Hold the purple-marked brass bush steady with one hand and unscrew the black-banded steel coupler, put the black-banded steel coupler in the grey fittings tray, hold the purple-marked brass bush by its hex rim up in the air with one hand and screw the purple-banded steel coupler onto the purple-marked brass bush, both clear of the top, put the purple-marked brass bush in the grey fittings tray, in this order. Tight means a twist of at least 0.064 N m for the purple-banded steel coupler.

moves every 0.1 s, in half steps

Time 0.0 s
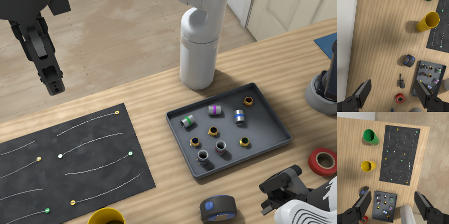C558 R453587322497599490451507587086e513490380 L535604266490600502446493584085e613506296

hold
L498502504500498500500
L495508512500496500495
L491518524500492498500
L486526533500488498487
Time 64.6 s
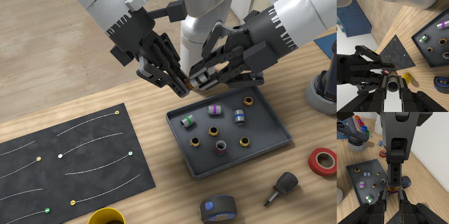C558 R503612333563567460479465409021e469512425 L511606333425566493566572478022e629501343

L500498502568440507500
L500498502568440507500
L500498502570438507500
L498498500570438507500
L498498500570440507500
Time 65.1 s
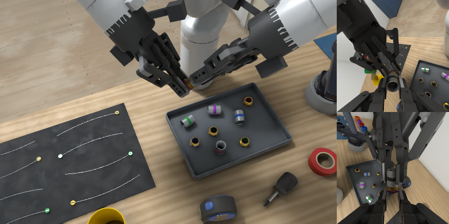C558 R503612333563566460479466409021e469512426 L511607333426566493548561564022e629501343

L500498500570440507500
L500498502568438507500
L500498500568438507500
L500496500570438507500
L500496500570438507500
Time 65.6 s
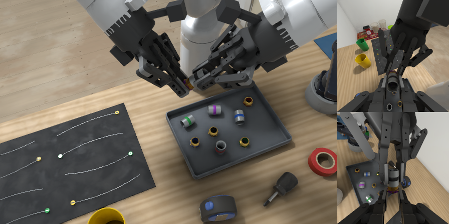C558 R503612333563566460478466409021e469512425 L512607333426567493492502600022e630501343

L500496500568438507500
L500498498568438509500
L498498498570438509500
L500498498570438507500
L500496498568438507500
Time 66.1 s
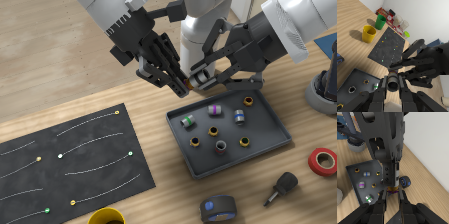C558 R503612333563566460478466409021e469511425 L512606334425566493443441557022e630501343

L500498498568438507500
L500498498570438507500
L502498498570440507500
L502498498568440507500
L502498498568438505500
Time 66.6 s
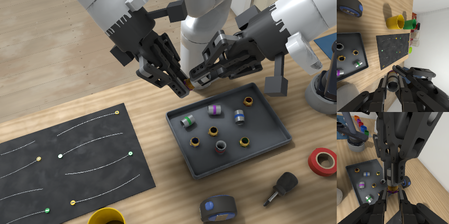C558 R503612333563567460478466409021e469511425 L512606334425566493438427470022e630500342

L500500498568438505500
L502504504570440507500
L502504502564444507500e498498492
L502500500538466504500
L500500500512490501500
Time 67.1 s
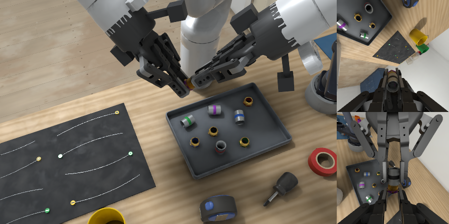C558 R503612333563567460478466409021e469511425 L512606333425566492474461412022e630501344

hold
hold
hold
L502498500
L504498500
